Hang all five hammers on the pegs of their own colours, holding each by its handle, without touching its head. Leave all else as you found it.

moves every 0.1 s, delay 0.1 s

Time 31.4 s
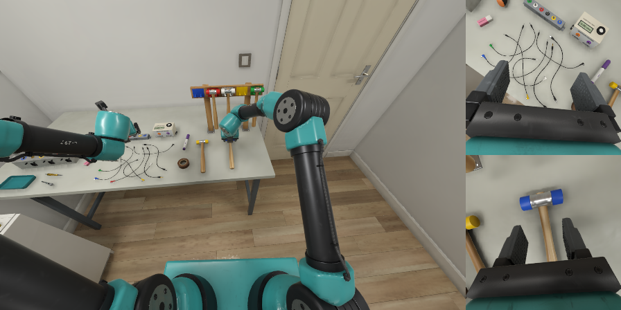C548 R500660427498588548600500505054 L388610380455566560583506555094

R501504500499500500500
hold
hold
R500511499498499500480
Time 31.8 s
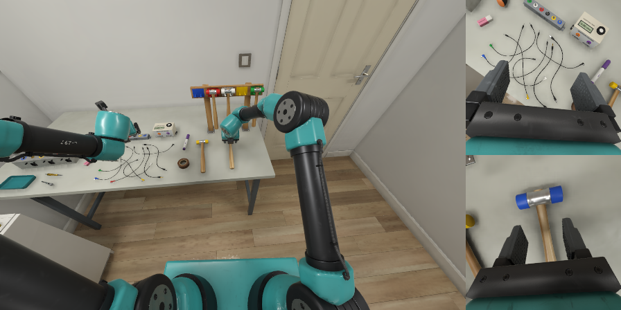C548 R500661427498588547600500505054 L388610380455566560583506555094

R500521498496498500500
R500522499
R500517500
R500510500
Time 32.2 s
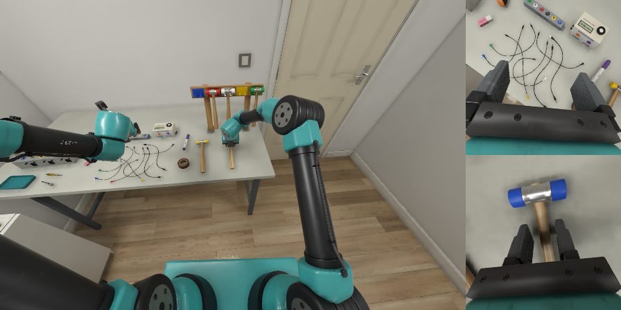C548 R500669427497590544600500507034 L388610380455566560583506555094

hold
hold
hold
R500500500499500500466
hold
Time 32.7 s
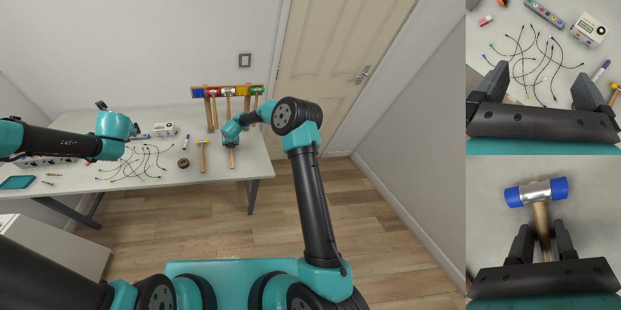C548 R500670427497590543600500507032 L388610380455566560583506555094

hold
hold
hold
hold
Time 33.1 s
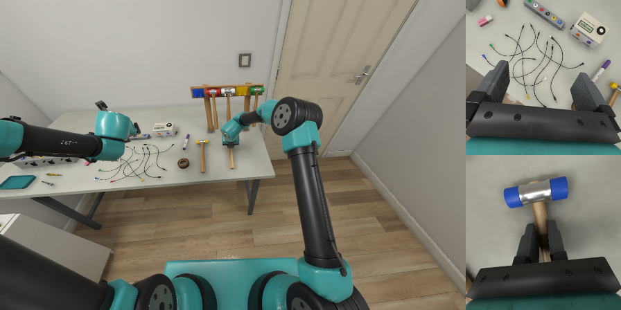C548 R500670427497590543600500506017 L388610380455566560583506555094

R499494500501500499500
R498485500502500499500
R493470502507500498500
R486456503514499496500
R477445503520499495500
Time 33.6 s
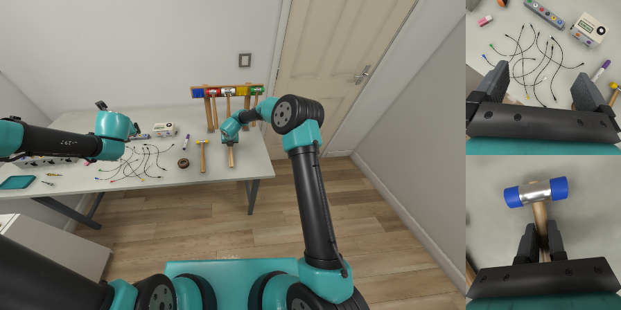C548 R498664427498588547600498506017 L388610380455566560583506555094

R472441504525499494500
R470443505528499495500
R469450507529500497500
R468456507529500499500
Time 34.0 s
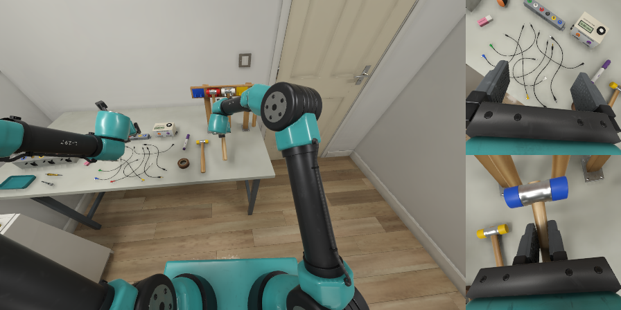C548 R487640428503567574599489506017 L388610380455566560583506555094

R467460508531499501500
R469464508532498502500
R468467510534497504500
R466468513537495506500
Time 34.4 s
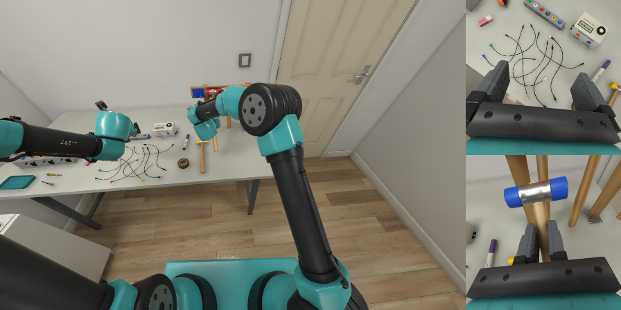C548 R473621432501522597599488501017 L388610380455566560583506555094

R467474515537494508500
R473482516532494508500
R481489516525494507500
R489494514516496504500
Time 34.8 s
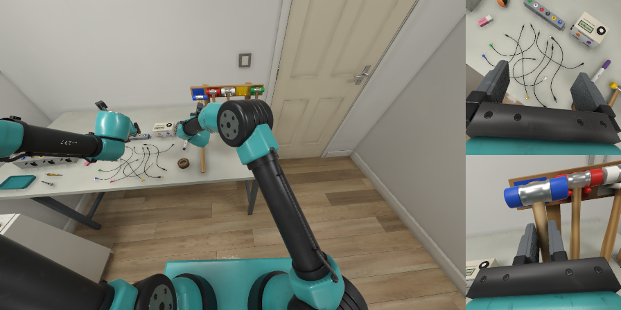C548 R461611438495478597600497505017 L388610380455566560583506555094

R495498510508498502500
hold
R500500501
hold
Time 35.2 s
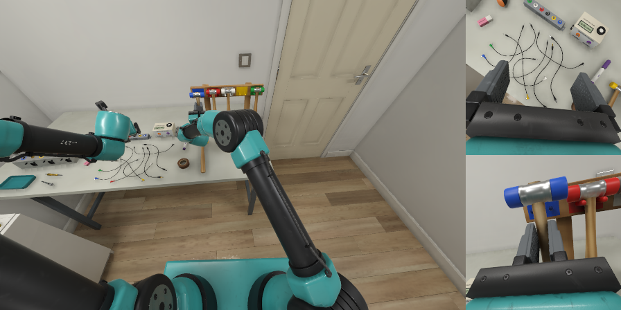C548 R458610442492463593600500508017 L388610380455566560583506555094

hold
R499500509
R498500516
R499501518
R499500516
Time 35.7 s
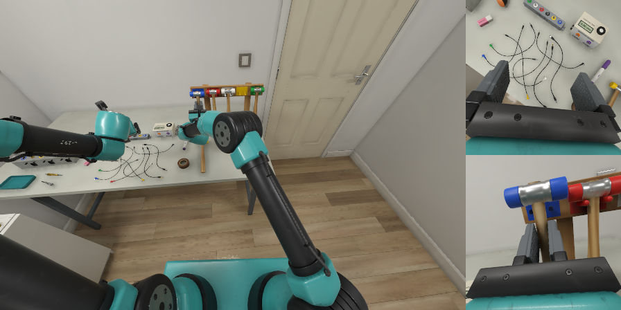C548 R458610447492463593600500508017 L388610380455566560583506555094

R499502514
R499503510
R500504507
R500505504
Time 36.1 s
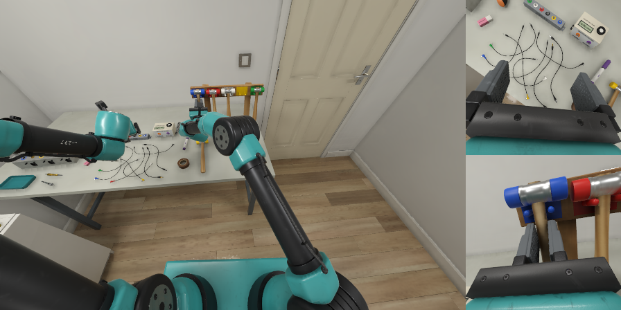C548 R458611452492463593600500508017 L388610380455566560583506555094

hold
hold
R500501500500500500517
hold
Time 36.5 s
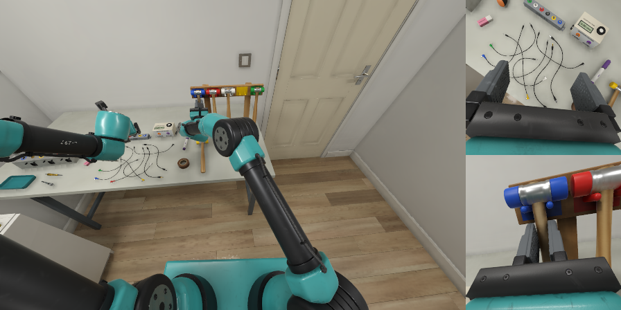C548 R458612453492463593600500508017 L388610380455566560583506555094

hold
hold
hold
hold
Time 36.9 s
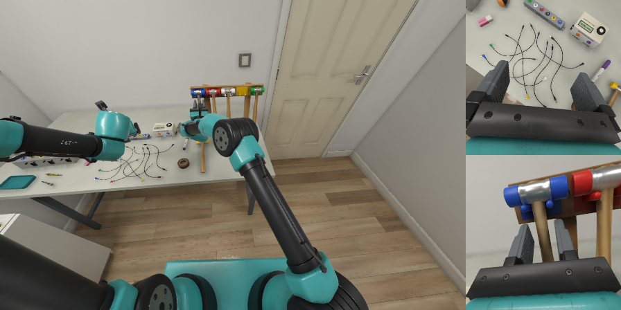C548 R458612453492463593600500508034 L388610380455566560583506555094

R501502490498500500513
R501506480493502499520
R501517476481505497500
R502531477469507494500
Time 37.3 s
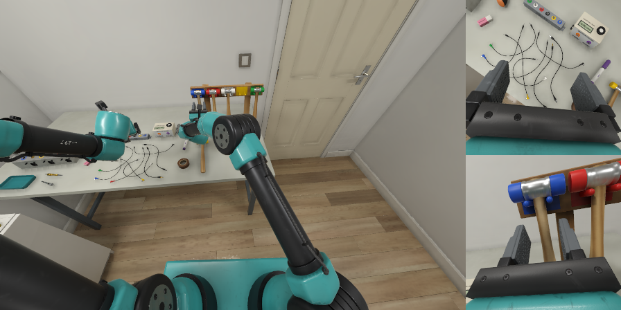C548 R458614448494471595600499506050 L388610380455566560583506555094

R502535477465506494500
R501536479466504495500
R500535480467503496500
R500533481468501498500
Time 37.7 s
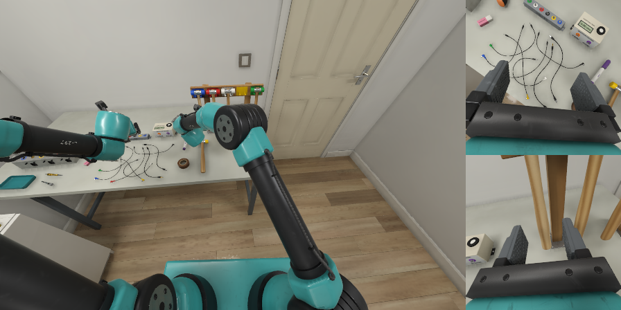C548 R458631437502526597600492500054 L388610380455566560583506555094

R500533481469500499500
R500534481470498500500
R499534480471497501500
R500534480471496502500
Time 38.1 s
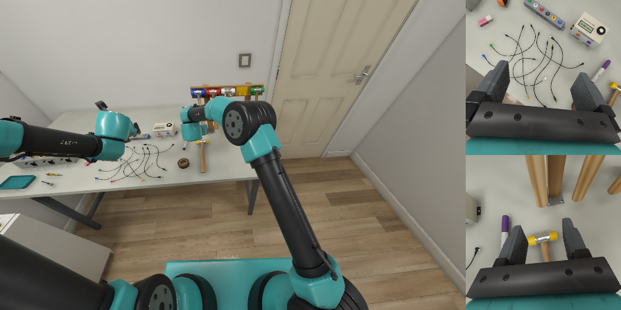C548 R458644429501561579600492505054 L388610380455566560583506555094

R500534480471495502500
R501531483475496502500
R500524489484497502500
R500518495492498502500
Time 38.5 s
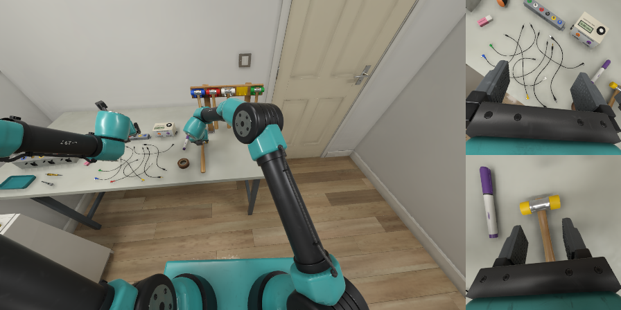C548 R457657421495586552599498512054 L388610380455566560583506555094

R501510498
R501503499499500500500
hold
hold
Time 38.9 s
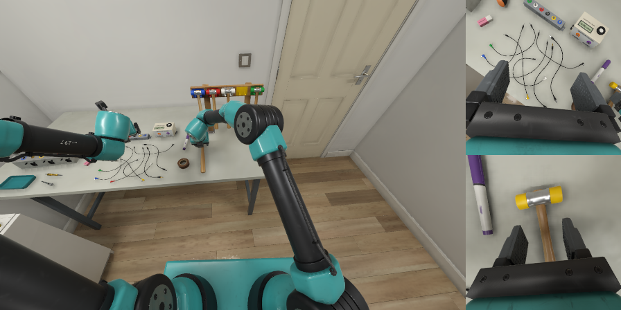C548 R458661420494588548599500513054 L388610380455566560583506555094

R499510500498499500480
R499520499496498500500
R500522499
R500517500499500500500
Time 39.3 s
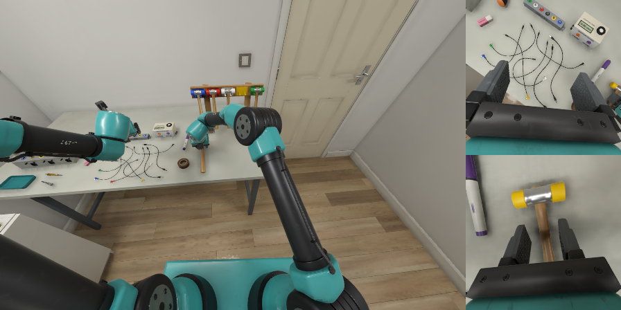C548 R457667420493589544599500515035 L388610380455566560583506555094

R500510500
hold
hold
R499500500
R499500500500500500466
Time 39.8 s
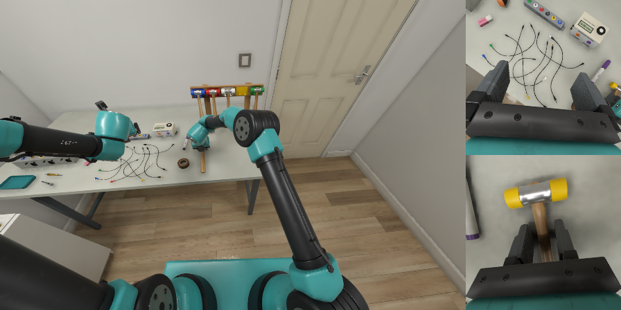C548 R457669420493589544599500515034 L388610380455566560583506555094

hold
hold
hold
hold
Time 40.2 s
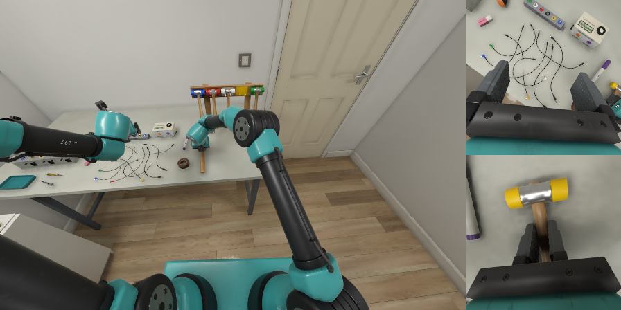C548 R457669420493589544599500515017 L388610380455566560583506555094

hold
R501498500
R502490501501500499500
R505479502503501499500
R515464505508503499500
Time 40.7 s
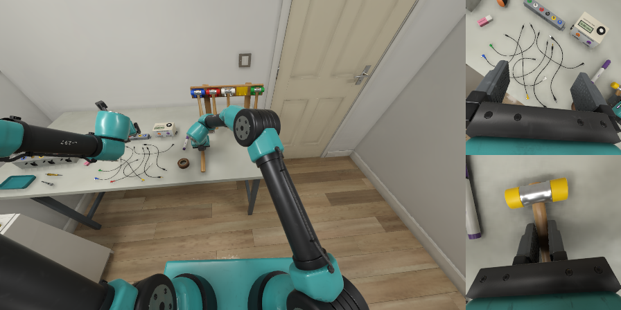C548 R458667420494589545599499515017 L388610380455566560583506555094

R527452508513504497500
R535446510519505496500
R539446512523506496500
R540452513524505497500
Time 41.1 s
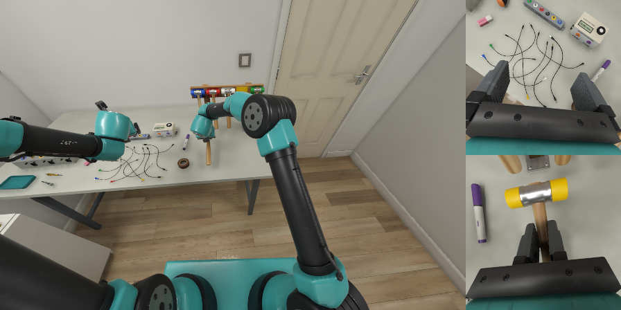C548 R470647424501577564599493507017 L388610380455566560583506555094

R539459514525504497500
R536465514525503498500
R534467513525502499500
R534469513526500499500
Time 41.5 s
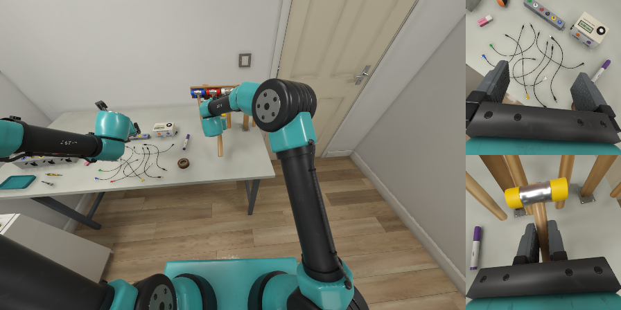C548 R487630429506549587599489499017 L388610380455566560583506555094

R533471513527499500500
R531474513527498502500
R532476514528496503500
R533478516530494504500
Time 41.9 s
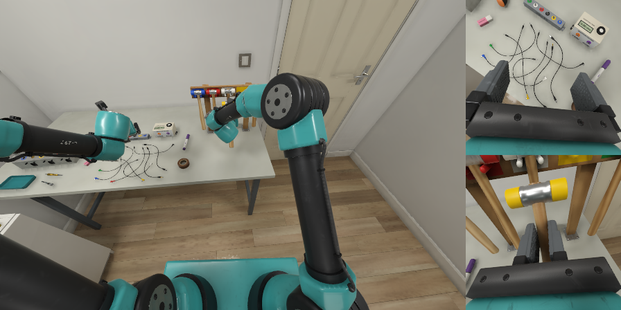C548 R503616436503507600600492498017 L388610380455566560583506555094

R533481517530492506500
R529486518527492506500
R523491519522493505500
R515496517514496503500
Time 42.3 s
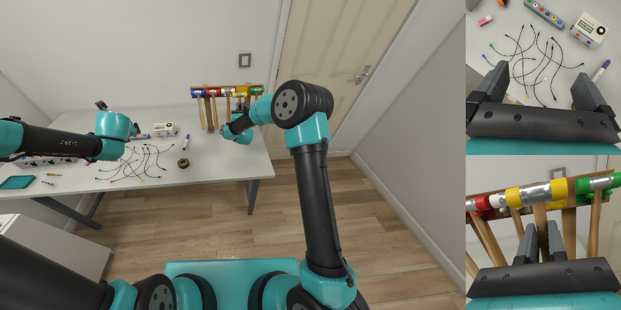C548 R514610443494472596600498506017 L388610380455566560583506555094

R509498513507498502500
R503499506503499501500
R502500502
hold
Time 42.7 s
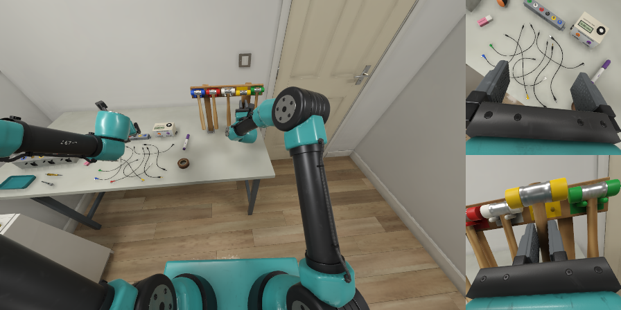C548 R518609447492462592600500509017 L388610380455566560583506555094

hold
R500500508
R501501517
R500502520
R499502517
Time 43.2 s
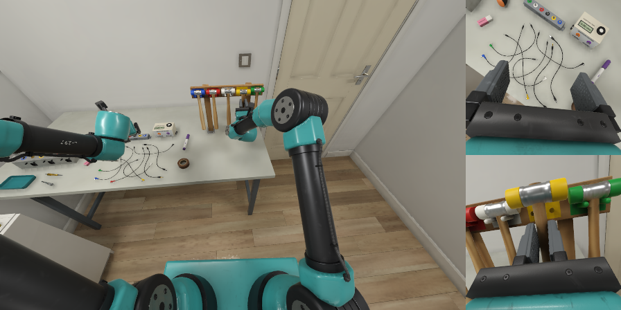C548 R518610452492462592600500509017 L388610380455566560583506555094

R499501514
R499503512
R499504508
R500504504
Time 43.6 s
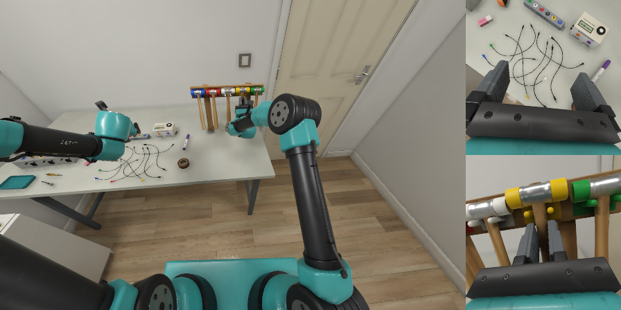C548 R517611458492462592600500509017 L388610380455566560583506555094

R500503502
hold
R500500500
hold
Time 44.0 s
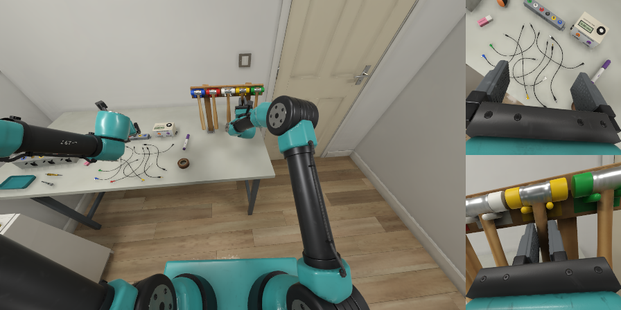C548 R517612459492462592600500509017 L388610380455566560583506555094

R500500499500500500517
hold
R500500500
hold
hold
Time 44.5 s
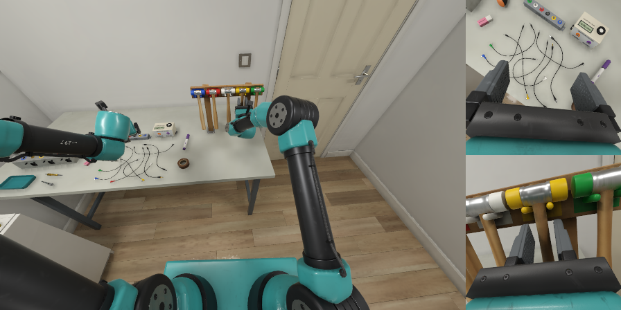C548 R517612459492462592600500509034 L388610380455566560583506555094

hold
R501501491500500500511
R503501479499500500539
R511500466496499499500
R520500457492498498540
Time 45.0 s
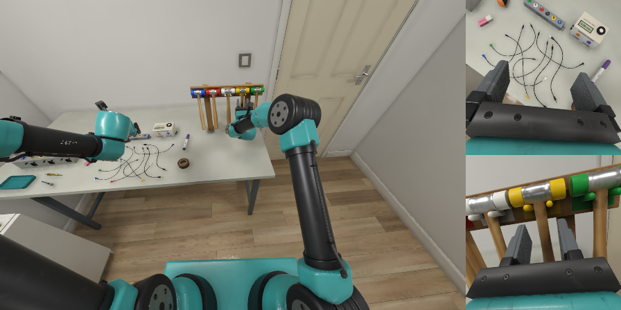C548 R518612454492463592600500509046 L388610380455566560583506555094

R529501452490498497539
R532502453489498497500
R531501459490499497500
R524501467492499498500
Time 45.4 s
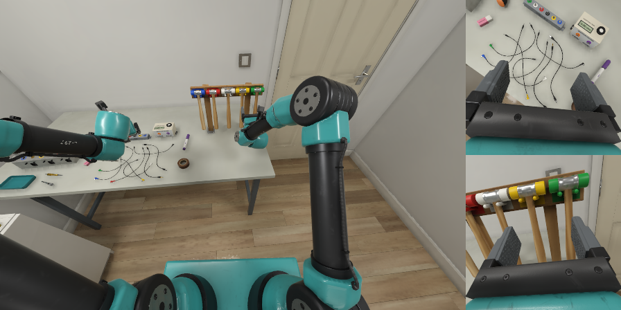C548 R531613432488478597599497512087 L388610380455566560583506555094

R517501477494499499500
R511500485
R505500493498500499500
hold
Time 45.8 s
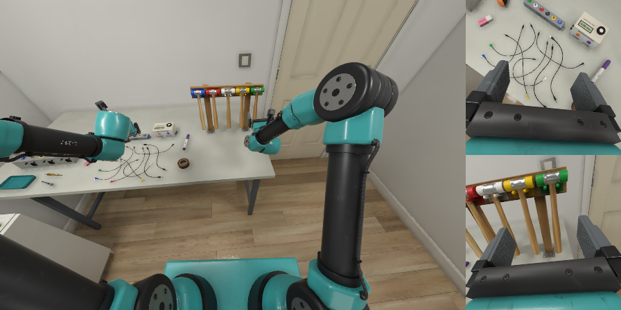C548 R537613423487485598599497513094 L388610380455566560583506555094

R500500500500500500500
hold
hold
hold
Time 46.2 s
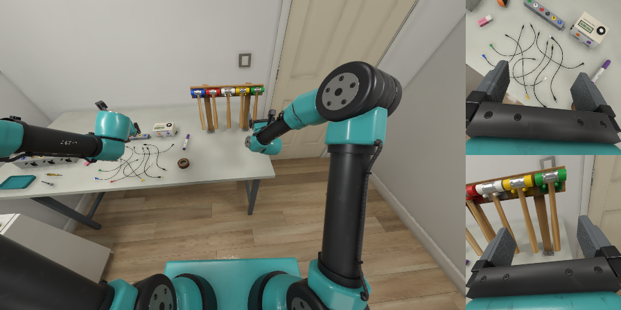C548 R537613423487486598599496513094 L388610380455566560583506555094

hold
hold
hold
hold
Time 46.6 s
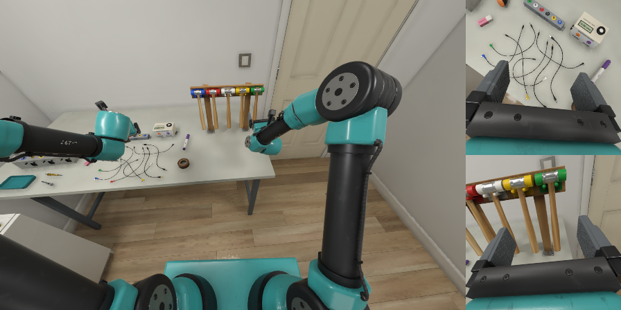C548 R537613423487486598599496513094 L388610380455566560583506555094

hold
hold
hold
hold
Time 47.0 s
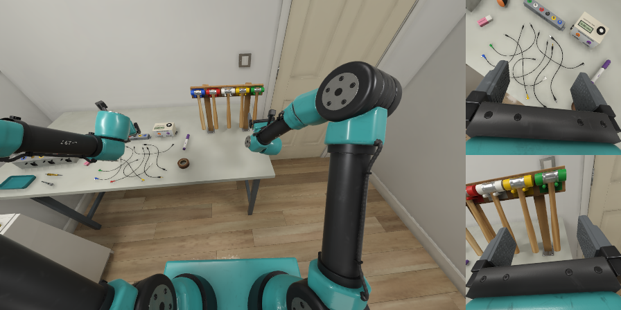C548 R537613423487486598599496513094 L388610380455566560583506555094

done
